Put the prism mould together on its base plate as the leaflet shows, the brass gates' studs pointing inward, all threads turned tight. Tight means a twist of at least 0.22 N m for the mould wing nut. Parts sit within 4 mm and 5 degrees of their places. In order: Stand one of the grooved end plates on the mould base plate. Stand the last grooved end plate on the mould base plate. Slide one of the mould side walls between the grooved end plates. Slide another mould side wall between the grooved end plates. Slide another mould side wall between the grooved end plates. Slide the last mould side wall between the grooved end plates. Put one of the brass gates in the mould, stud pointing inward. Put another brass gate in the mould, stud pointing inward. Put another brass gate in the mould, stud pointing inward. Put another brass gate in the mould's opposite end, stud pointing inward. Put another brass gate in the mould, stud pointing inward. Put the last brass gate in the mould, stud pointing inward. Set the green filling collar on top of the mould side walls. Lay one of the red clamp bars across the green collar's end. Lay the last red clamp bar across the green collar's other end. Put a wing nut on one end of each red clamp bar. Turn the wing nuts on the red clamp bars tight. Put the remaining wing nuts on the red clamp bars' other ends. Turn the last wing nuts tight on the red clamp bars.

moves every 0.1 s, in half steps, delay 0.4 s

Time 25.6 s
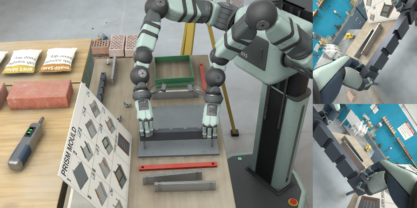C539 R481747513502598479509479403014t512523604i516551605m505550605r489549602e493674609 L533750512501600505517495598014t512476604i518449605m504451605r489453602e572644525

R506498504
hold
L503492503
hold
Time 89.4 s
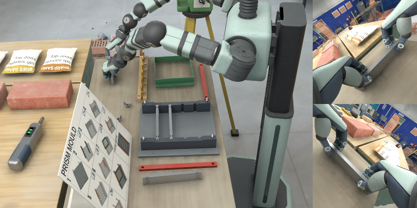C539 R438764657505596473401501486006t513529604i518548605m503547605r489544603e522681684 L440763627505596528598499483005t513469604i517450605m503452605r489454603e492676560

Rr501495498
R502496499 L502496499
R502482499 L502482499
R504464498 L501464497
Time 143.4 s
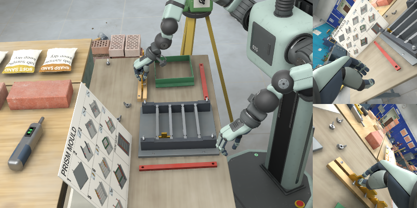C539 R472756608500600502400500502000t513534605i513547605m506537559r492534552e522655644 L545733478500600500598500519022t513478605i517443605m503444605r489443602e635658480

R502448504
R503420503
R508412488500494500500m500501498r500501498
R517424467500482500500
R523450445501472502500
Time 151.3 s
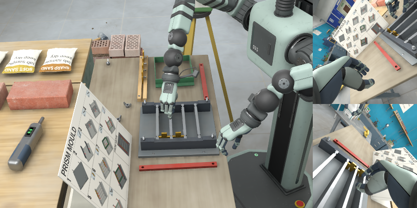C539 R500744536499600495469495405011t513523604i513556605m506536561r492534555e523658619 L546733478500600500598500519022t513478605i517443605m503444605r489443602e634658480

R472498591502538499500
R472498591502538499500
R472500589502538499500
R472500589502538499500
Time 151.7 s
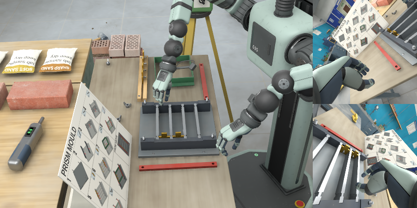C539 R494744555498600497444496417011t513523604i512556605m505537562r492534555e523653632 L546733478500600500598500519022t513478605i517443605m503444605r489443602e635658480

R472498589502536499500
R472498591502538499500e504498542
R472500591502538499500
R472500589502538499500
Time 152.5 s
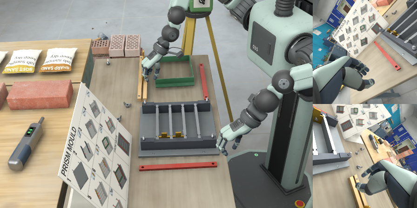C539 R482744593498600500409498459011t513523604i512556605m505537562r492534555e527649651 L546733478500600500598500519022t513478605i517443605m503444605r489443602e634658480

R479508571502530499500
R487522547500520500500
R494524522500510500500
R499512507
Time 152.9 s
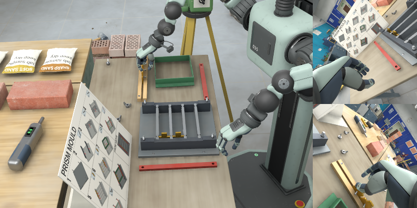C539 R476744612499600501401499486011t513523604i512556605m505537562r492534555e529649658 L546733478500600500598500519022t513478605i517443605m503444605r489443602e634658480

R501502502
hold
hold
hold
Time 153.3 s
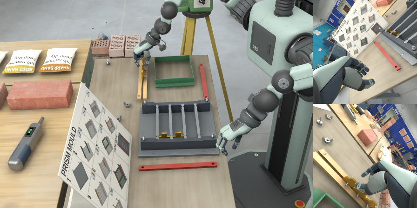C539 R472747622500600501400500501011t513523604i512556605m505537562r492534555e528651660 L545733478500600500598500519022t513478605i517443605m503444605r489443602e634658480

R502518499
R502536499e480526493
R502540499
R501534502
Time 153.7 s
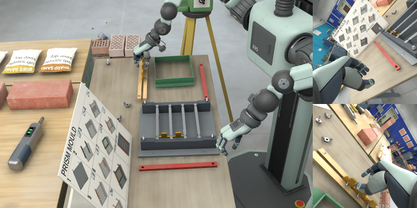C539 R472748623500600502400500502011t513523604i512556605m505537562r492534555e528651660 L546733478500600500598500519022t513478605i517443605m503444605r489443602e634658480

R503520501
R503506501
hold
Ri500498500
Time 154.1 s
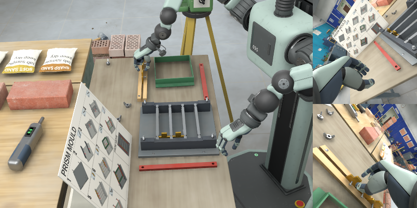C539 R472754622500600502400500502011t513523604i512556605m505537562r492534555e525655659 L545733478500600500598500519022t513478605i517443605m503444605r489443602e634658480

Rt500504500i501495500
Ri501495500
Ri501495500
Rt500503500i500495500
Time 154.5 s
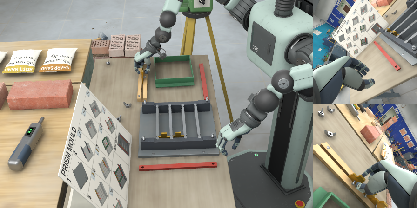C539 R472756622500600502400500502011t513523604i512556605m505537562r492534555e523657659 L546733478500600500598500519022t513478605i517443605m503444605r489443602e634658480

Rt500503500i500495500
Rt500503500i501495500
Rt500503500i501494499
Rt500503500
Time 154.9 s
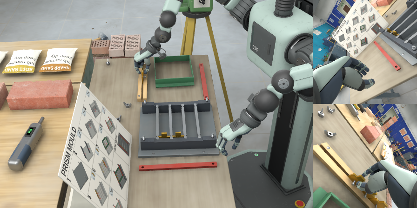C539 R472756622500600502400500502006t513526604i513551605m505537562r492534555e523657659 L545733478500600500598500519022t513478605i517443605m503444605r489443602e634658480

Rt500501500i500497499
Rt500506498i501494498m500500499r500500499
Rt501510496i502490496m500500497r500500497
Rt501511496i502489495
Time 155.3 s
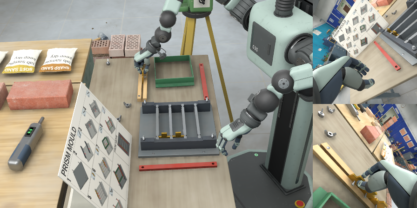C539 R472756622500600502400500502000t513529604i514546606m505537562r492534555e523657659 L545733478500600500598500519022t513478605i517443605m503444605r489443602e634658480

Ri502488496m500500497
Rm500500497r500500498
Rr500500498
Rm500500497r500500498
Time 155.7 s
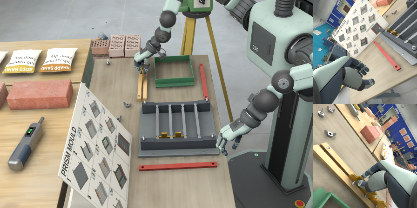C539 R472756622500600502400500502000t513530604i514544605m505537561r492534553e523657659 L545733478500600500598500519022t513478605i517443605m503444605r489443602e634658480

hold
Ri500489495m500500498r500500498
Rm500500498
R504500498
Rm500500498r500501498
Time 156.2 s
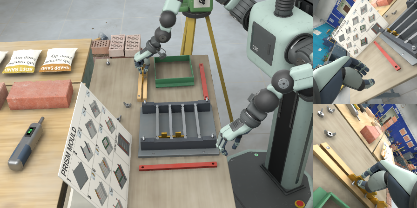C539 R472756622500600502400500502000t513530604i516544606m505537556r492534550e523657659 L545733478500600500598500519022t513478605i517443605m503444605r489443602e634658480

hold
hold
R501482502
R501462502t502511497m500501499r500501500
R503432501
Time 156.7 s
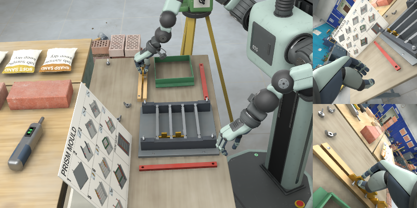C539 R472757622500600502400500502000t513530604i514544605m505537554r492534548e523657658 L545733478500600500598500519022t513478605i517443605m503444605r489443602e634658480

R506412498500498500500
R514414477500490500500
R523430452500480500500
R531460429500470500500
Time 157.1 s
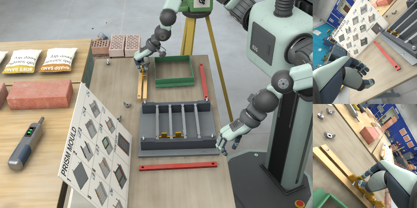C539 R472753622500600502400500502000t513530604i514544605m505537553r492535547e525655659 L545733478500600500598500519022t513478605i517443605m503444605r489443602e634658480

R539486415500464500500e498492475
R542500412500462500500
R542500412498462501500
R544498411499460503500
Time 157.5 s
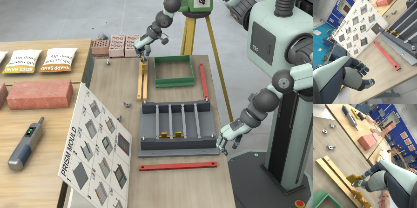C539 R475737617500600501400500495000t513530604i514544605m505538552r492536547e533646660 L546733478500600500598500519022t513478605i517443605m503444605r489443602e635658480

R544498413499462503500
R542498414498462501500
R542498412498462501500
R542500412498462501500
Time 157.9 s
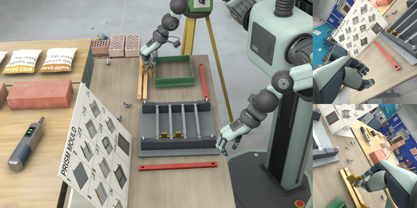C539 R483735598499600501405500468000t513530604i514544605m505538552r492536547e533644654 L545733478500600500598500519022t513478605i517443605m503444605r489443602e634658480

R542500412498462501500
R541498414498462501500e486514456
R541498414497462499500
R542498414497462499500
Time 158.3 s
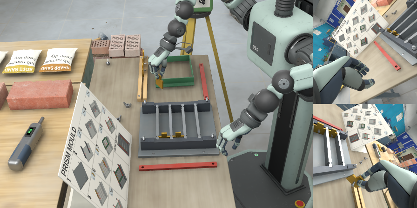C539 R491735579497600501418498443000t513530604i514544605m505538552r492536547e532644645 L546733478500600500598500519022t513478605i517443605m503444605r489443602e634658480

R542498414498462501500
R542498414498462501500
R541498414498462501500
R542498414496460502500
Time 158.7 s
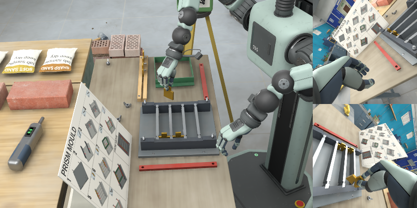C539 R500735560497600499437498422000t513530604i514544605m505538552r492536547e529646635 L546733478500600500598500519022t513478605i517443605m503444605r489443602e634658480

R541498414496462500500
R540502419497464499500
R536506425498466501500
R527520450498476501500
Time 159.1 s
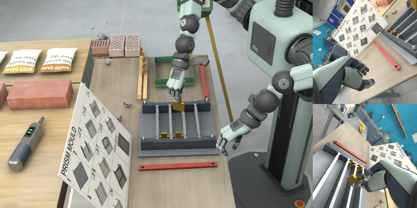C539 R508735540497600498462497408000t513530604i514544605m505538552r492536547e529649623 L546733478500600500598500519022t513478605i517443605m503444605r489443602e634658480

R514532477
R505524496497498499500
R501506502
Ri502490496
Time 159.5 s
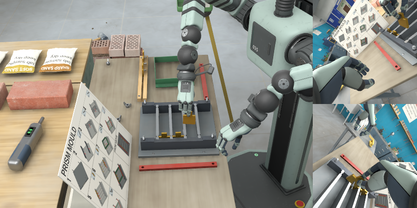C539 R515736524498600496485496401000t513530604i514544605m505538552r492536547e530655610 L545733478500600500598500519022t513478605i517443605m503444605r489443602e634658480

hold
hold
hold
R500498504
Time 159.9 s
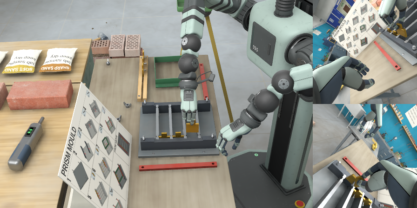C539 R518741519499600495493495400000t513530604i514544605m505538552r492536547e529658606 L545733478500600500598500519022t513478605i517443605m503444605r489443602e634658480

hold
R500496504
R502496504
hold
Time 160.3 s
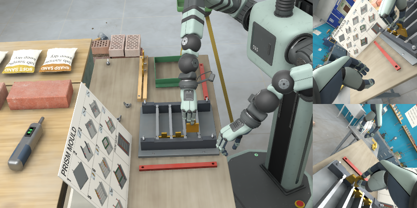C539 R518741519499600495493495400000t513530604i514544605m505538552r492536547e529658606 L546733478500600500598500519022t513478605i517443605m503444605r489443602e634658480

hold
R501504502501502502500
R501510502503502501500
R503514501503504501500
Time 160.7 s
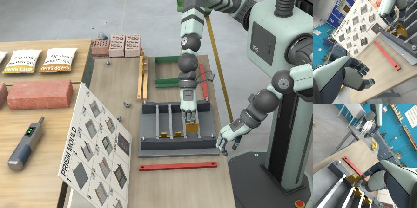C539 R517741519499600495493495400000t513530604i514544605m505538552r492536547e529658607 L545733478500600500598500519022t513478605i517443605m503444605r489443602e634658480

R502512499
R501508502500502500500
hold
R502498504
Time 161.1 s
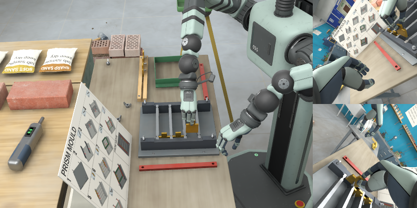C539 R517741519498600495492495400000t513530604i514544605m505538552r492536547e529659606 L546733478500600500598500519022t513478605i517443605m503444605r489443602e634658480

hold
hold
R502502504
R502506504
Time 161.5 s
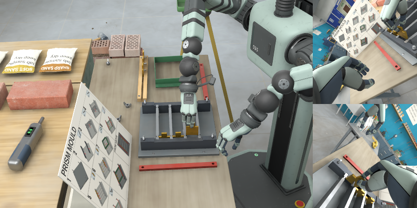C539 R517744518498600496490496401000t513530604i514544605m505538552r492536547e529660605 L546733478500600500598500519022t513478605i517443605m503444605r489443602e634658480

R502508504
R502506504
R501504502
Rt502511496
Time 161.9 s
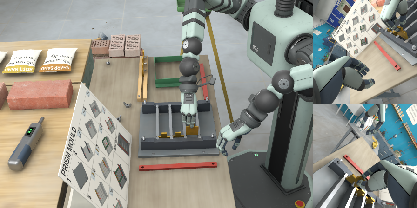C539 R517744518498600496490496401000t513530604i514544605m505538552r492536547e529660605 L546733478500600500598500519022t513478605i517443605m503444605r489443602e634658480

hold
R502496504
R502498504500502500500
R502506504500504500500e493512499
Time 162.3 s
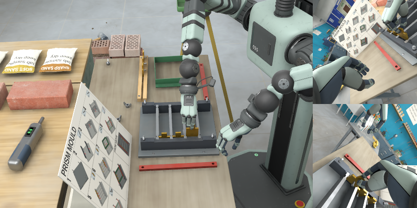C539 R517746519498600496490496401000t513530604i514544605m505538552r492536547e529661604 L545733478500600500598500519022t513478605i517443605m503444605r489443602e634658480

R503518503498506501500e492516497
R502528504498506501500
R502534504
R501530502
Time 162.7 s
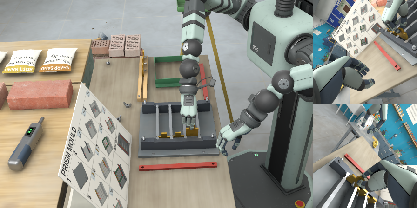C539 R517746519498600497489496401000t513531604i514544606m505538552r492536547e529661604 L546733478500600500598500519022t513478605i517443605m503444605r489443602e634658480

R502522504
hold
hold
hold
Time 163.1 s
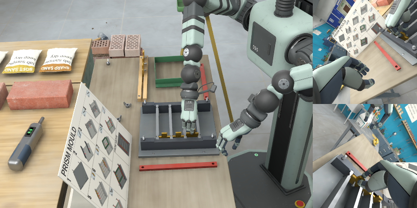C539 R518752519498600496486496401000t513531604i514544606m505538552r492536547e528664603 L546733478500600500598500519022t513478605i517443605m503444605r489443602e634658480

R502500504t501505498i500495498
Rt500499500i500499500
Ri500501500
hold
Rt500499500i500501500
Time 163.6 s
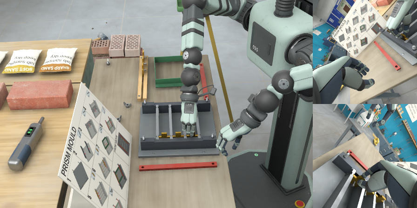C539 R517755519497600496486496401000t513531604i514545606m505538552r492536547e527666602 L546733478500600500598500519022t513478605i517443605m503444605r489443602e634658480

Rt500498500i500502500
Rt501496500i500504500
Rt501498500i500505500
Ri500505500
Rt500501500
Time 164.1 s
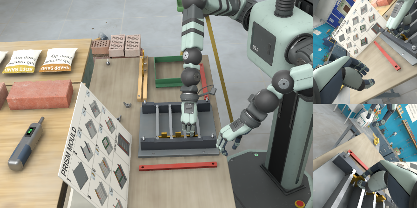C539 R517755519498600496486496401000t512530604i514546606m505538552r492536547e527666602 L546733478500600500598500519022t513478605i517443605m503444605r489443602e634658480

Rt500498500i499509500m500500502r500499502
R503496501i498511500m500498504r500499504
Rt500497500i498512500m500499504r500498505
R500496500i497511501m500499506r500499505
Ri498505501m500500505r500499504
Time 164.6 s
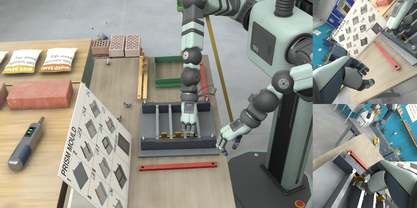C539 R517755519498600496486496401003t513527604i515548605m505538552r492536547e527666602 L546733478500600500598500519022t513478605i517443605m503444605r489443602e634658480

Ri500499501m500500505r500500503
Ri501495501m500500502
Ri501494501m500500502
R502500504t500500501i501494500
